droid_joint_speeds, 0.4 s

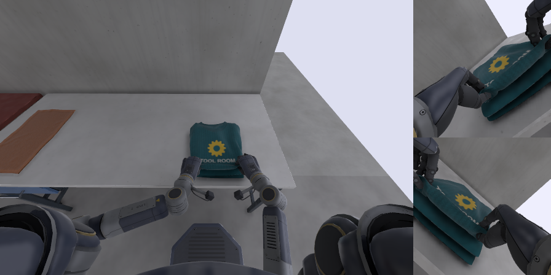R joints 26 -27 -14 115 41 -36 -54, 419 -154 874, 46 12 -88, 85 23 47, 2, tips 14 35 124, 22 51 126, 8 53 127, -13 48 122, -28 88 110. L joints 70 33 -137 112 -41 -60 80, 414 42 875, 46 -10 -88, -86 18 -47, 2, tips 23 -37 124, 21 -55 127, 5 -51 127, -13 -47 122, -27 -49 110. Torso joints 628. Base. Head 0 52. Camera 107 0 1483, 62 0 -78, 0 -100 0

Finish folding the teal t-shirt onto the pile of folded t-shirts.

[-0.01, -0.02, 0.01, 0.01, 0.01, 0.01, -0.02, 1.00, 0.000, 0.000, 0.000, 0.000, 0.000, 0.000, 0.000, 0.000, 0.000, 0.000, 0.000, 0.000, 0.000, 0.000, 0.000, 0.01, 0.00, -0.04, 0.00, -0.04, -0.01, 0.04, 1.00, 0.000, 0.000, 0.000, 0.000, 0.000, 0.000, 0.000, 0.000, 0.000, 0.000, 0.000, 0.000, 0.000, 0.000, 0.000, 0.000, 0.000, 0.000, 0.000, 0.00, 0.00]
